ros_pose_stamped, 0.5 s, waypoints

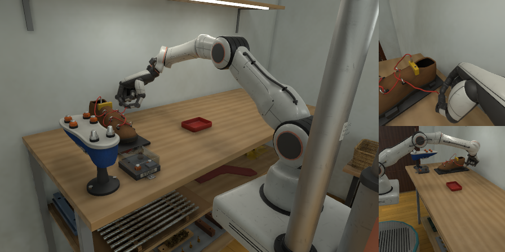R 798 172 71, -25 32 -91, 77 64 1, 0, tips 24 55 154, 26 75 157, 9 64 89, -14 61 80, -31 60 72. Base. Camera -253 597 445, 75 -55 -37, -58 -82 4
pose: {position: {x: 0.7980, y: 0.1720, z: 0.0707}, orientation: {x: -0.412, y: -0.887, z: -0.095, w: 0.186}}
gripper: {position: 0.0000}
thumb: {thumb_x: 0.0242, thumb_y: 0.0553, thumb_z: 0.1544}
index: {index_x: 0.0264, index_y: 0.0751, index_z: 0.1569}
middle: {middle_x: 0.0094, middle_y: 0.0637, middle_z: 0.0886}
ring: {ring_x: -0.0140, ring_y: 0.0611, ring_z: 0.0797}
little: {little_x: -0.0310, little_y: 0.0599, little_z: 0.0722}
base: {forward: 0.0000, left: 0.0000, turn_left: 0.000}

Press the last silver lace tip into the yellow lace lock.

pose: {position: {x: 0.7708, y: 0.2017, z: 0.1207}, orientation: {x: -0.458, y: -0.758, z: -0.244, w: 0.394}}
thumb: {thumb_x: 0.0246, thumb_y: 0.0635, thumb_z: 0.1496}
index: {index_x: 0.0277, index_y: 0.0684, index_z: 0.1528}
middle: {middle_x: 0.0093, middle_y: 0.0637, middle_z: 0.0886}
ring: {ring_x: -0.0144, ring_y: 0.0605, ring_z: 0.0801}
little: {little_x: -0.0304, little_y: 0.0600, little_z: 0.0720}
base: {forward: 0.0001, left: 0.0000, turn_left: 0.000}
